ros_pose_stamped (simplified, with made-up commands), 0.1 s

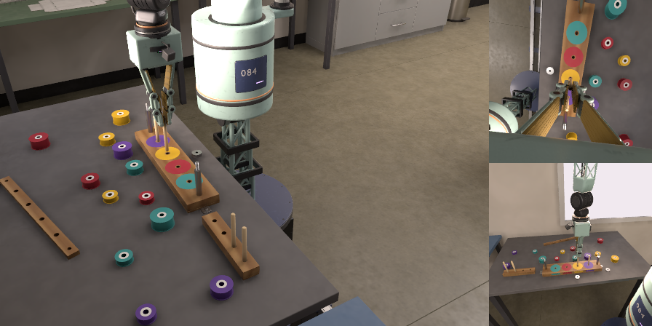R 346 -393 949, 0 0 -100, 2 -100 0, 9. Base. Camera 1492 -731 1574, -74 38 -56, 46 89 -1
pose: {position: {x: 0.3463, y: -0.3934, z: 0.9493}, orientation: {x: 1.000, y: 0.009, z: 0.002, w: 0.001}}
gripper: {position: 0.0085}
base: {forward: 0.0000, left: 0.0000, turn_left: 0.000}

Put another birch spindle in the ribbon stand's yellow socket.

pose: {position: {x: 0.3471, y: -0.3935, z: 0.9495}, orientation: {x: 1.000, y: 0.010, z: -0.001, w: 0.000}}
gripper: {position: 0.0000}
